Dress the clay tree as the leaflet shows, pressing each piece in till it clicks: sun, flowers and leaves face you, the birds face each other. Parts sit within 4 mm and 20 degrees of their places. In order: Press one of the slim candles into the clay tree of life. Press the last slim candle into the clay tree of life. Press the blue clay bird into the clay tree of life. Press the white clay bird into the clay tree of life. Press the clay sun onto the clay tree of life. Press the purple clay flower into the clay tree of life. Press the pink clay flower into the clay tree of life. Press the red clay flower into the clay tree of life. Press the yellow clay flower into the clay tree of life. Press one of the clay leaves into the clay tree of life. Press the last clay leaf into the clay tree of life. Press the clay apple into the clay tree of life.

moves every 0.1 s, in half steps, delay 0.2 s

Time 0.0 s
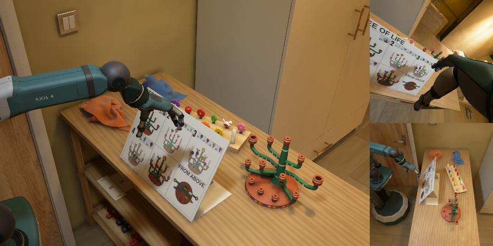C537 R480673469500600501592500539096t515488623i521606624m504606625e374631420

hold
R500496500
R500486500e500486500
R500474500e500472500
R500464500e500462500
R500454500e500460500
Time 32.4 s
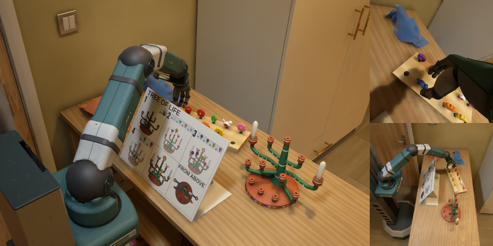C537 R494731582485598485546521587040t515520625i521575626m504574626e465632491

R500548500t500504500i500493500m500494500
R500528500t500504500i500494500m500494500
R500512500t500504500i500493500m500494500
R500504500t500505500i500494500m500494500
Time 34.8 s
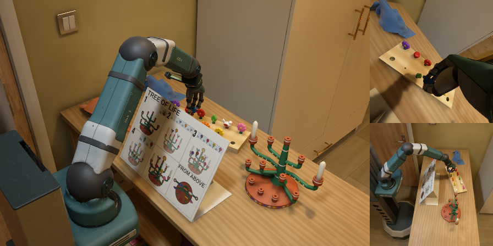C537 R510718560485598486555520581016t515530624i522561626m504561625e469615474

R568464422497512498500
R570462423496512500500
R572462424496512500500
R572464424497512498500
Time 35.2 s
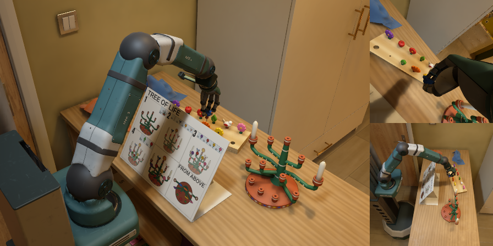C537 R524710544485598486563521575016t515530624i522561626m504561625e471609464

R573464427497512498500
R574464428497512498500
R578464430497512498500
R578466430497514498500
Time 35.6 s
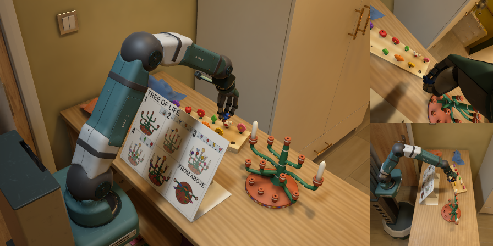C537 R540701526484598485570522568016t515530624i522561626m504561625e473606456

R583468433498514499500t502512497i499491497m501495499
R586474440498514499500
R587488453498512499500
R584500467498508499500
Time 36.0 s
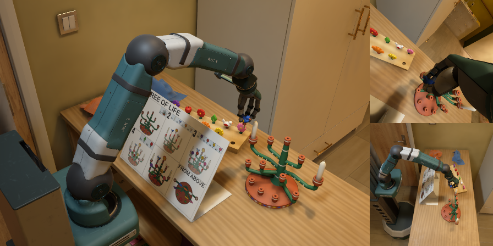C537 R557694513483598485577522560016t515530624i521560625m504561626e479607451

R567510487498504499500
R548518501
R530518509
R518516509
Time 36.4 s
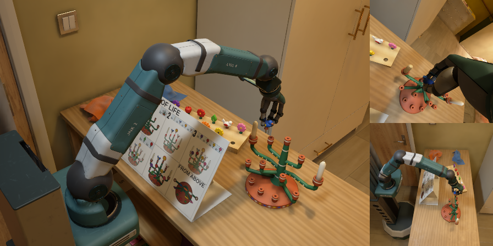C537 R571695509483597485580523556016t515530624i521560625m504561626e488614453

hold
R502502501
hold
hold
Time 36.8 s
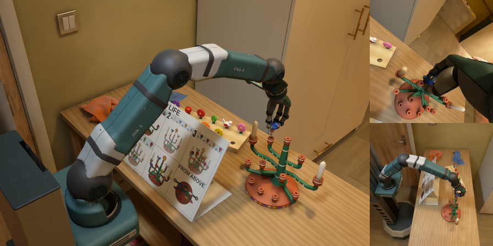C537 R574698510483597485580523556016t515530624i521560625m504561626e490616454

R502502501501500498500
R502504504502500497500
R501508503502500497500
R499510502
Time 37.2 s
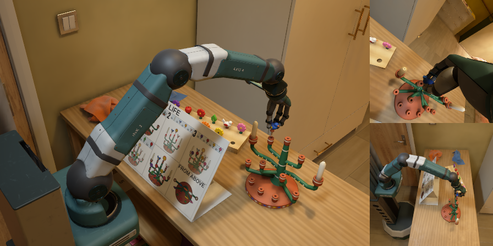C537 R574698510484598485580522556016t515530624i521560625m504561626e490616454

R500516500
R500520500
R499520497500494493500
R499518497501488487500
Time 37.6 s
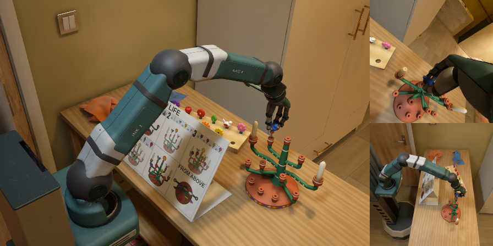C537 R574701511485598486580520557016t515530624i521560625m504561626e490616454

R498516499502490489500
R500516500
R500514500
R500510500
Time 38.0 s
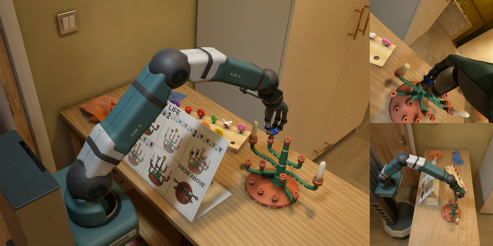C537 R574706511493599486578515561016t515530624i521560625m504561626e489615454

R500510500
hold
hold
R502500501
R500492500
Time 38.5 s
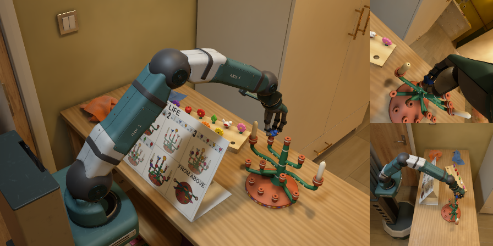C537 R574706511493599486578514561016t515529624i521559625m504560626e489615454

hold
R500494500500500500500
hold
hold
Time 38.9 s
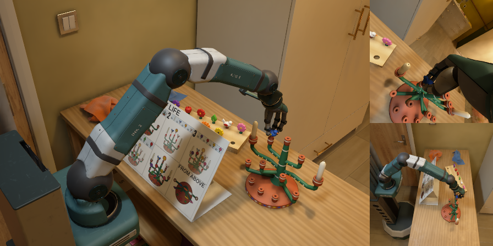C537 R574705511492599486578515561016t516530624i521560625m504561626e489615454

Rt501510498i500494498m500496498
R500492500t500503499i500498499m500499499
R500480500t500499500i500501500m500501500
R498470503500498500500t500497500i500504500m500503500
R484472518500494500500t500493500i500509500m500509500
R465476537500490500500t500486500i500516500m500516500
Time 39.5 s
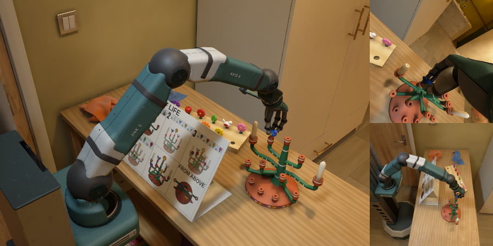C537 R574702511493599486578515561016t516530624i521560625m504561626e488614454

R448486558500486500500t500490500
R438498567498482499500
R435512573498480499500
R435522575498480499500
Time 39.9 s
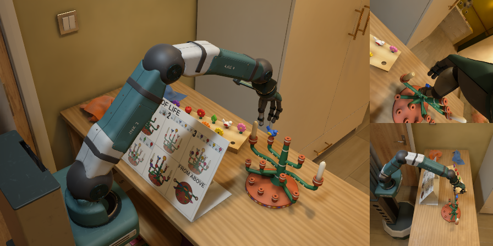C537 R564699522495599485571515569045t515517624i521576625m504577626e484612457

R436532574499480497500
R436540571499480497500
R438548567501482498500
R443556563501482498500
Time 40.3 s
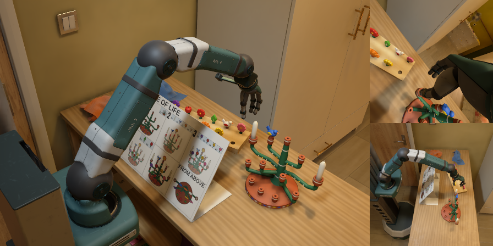C537 R552705537499599483559514579046t515517624i521577625m504578626e480614463

R447564559500484500500
R451568554500486500500
R459562545501488498500
R466554536501490498500
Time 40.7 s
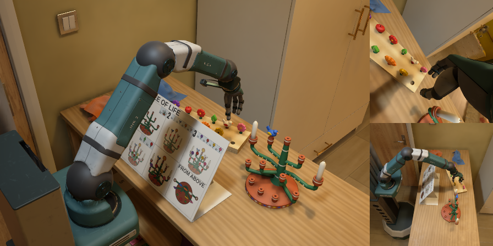C537 R541718550501598483550514586046t515517624i521577625m504578626e480620472

R475544525
R484534518500496500500
R492518509
R496504502
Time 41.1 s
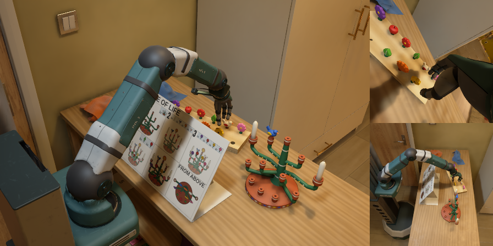C537 R535728556503598483545514588046t515517624i521577625m504578626e480625477

hold
hold
Ri500501500
Rt515508501i500511500m500504501
